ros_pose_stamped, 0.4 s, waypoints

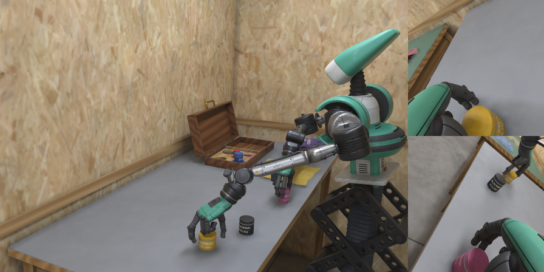R 223 259 48, 0 -1 -100, 0 100 -1, 58, tips 15 10 124, 24 83 125, 6 83 125, -10 41 66, -21 40 59. L 271 725 41, 0 -1 -100, -65 -76 1, 80, tips 15 1 125, 23 -94 125, 6 -94 125, -10 -40 66, -21 -39 60. Base. Camera -377 1721 690, 54 -80 -26, -82 -57 2
right_pose: {position: {x: 0.2228, y: 0.2590, z: 0.0477}, orientation: {x: -0.002, y: -1.000, z: 0.003, w: 0.000}}
right_gripper: {position: 0.0578}
right_thumb: {thumb_x: 0.0151, thumb_y: 0.0104, thumb_z: 0.1243}
right_index: {index_x: 0.0239, index_y: 0.0833, index_z: 0.1253}
right_middle: {middle_x: 0.0064, middle_y: 0.0832, middle_z: 0.1249}
right_ring: {ring_x: -0.0095, ring_y: 0.0406, ring_z: 0.0663}
right_little: {little_x: -0.0215, little_y: 0.0395, little_z: 0.0591}
left_pose: {position: {x: 0.2710, y: 0.7247, z: 0.0415}, orientation: {x: 0.939, y: -0.345, z: -0.001, w: 0.004}}
left_gripper: {position: 0.0796}
left_thumb: {thumb_x: 0.0151, thumb_y: 0.0005, thumb_z: 0.1246}
left_index: {index_x: 0.0234, index_y: -0.0940, index_z: 0.1254}
left_middle: {middle_x: 0.0063, middle_y: -0.0941, middle_z: 0.1250}
left_ring: {ring_x: -0.0096, ring_y: -0.0402, ring_z: 0.0659}
left_little: {little_x: -0.0211, little_y: -0.0386, little_z: 0.0596}
base: {forward: 0.0000, left: 0.0000, turn_left: 0.000}

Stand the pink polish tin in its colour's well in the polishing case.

right_pose: {position: {x: 0.2224, y: 0.2587, z: 0.0448}, orientation: {x: -0.003, y: -1.000, z: 0.003, w: 0.000}}
right_gripper: {position: 0.0498}
right_thumb: {thumb_x: 0.0151, thumb_y: 0.0154, thumb_z: 0.1243}
right_index: {index_x: 0.0239, index_y: 0.0783, index_z: 0.1253}
right_middle: {middle_x: 0.0064, middle_y: 0.0782, middle_z: 0.1249}
right_ring: {ring_x: -0.0096, ring_y: 0.0402, ring_z: 0.0659}
right_little: {little_x: -0.0213, little_y: 0.0395, little_z: 0.0587}
left_pose: {position: {x: 0.2706, y: 0.7250, z: 0.0389}, orientation: {x: 0.939, y: -0.345, z: -0.001, w: 0.003}}
left_gripper: {position: 0.0723}
left_thumb: {thumb_x: 0.0151, thumb_y: -0.0035, thumb_z: 0.1246}
left_index: {index_x: 0.0235, index_y: -0.0890, index_z: 0.1254}
left_middle: {middle_x: 0.0063, middle_y: -0.0891, middle_z: 0.1250}
left_ring: {ring_x: -0.0096, ring_y: -0.0395, ring_z: 0.0652}
left_little: {little_x: -0.0209, little_y: -0.0385, little_z: 0.0595}
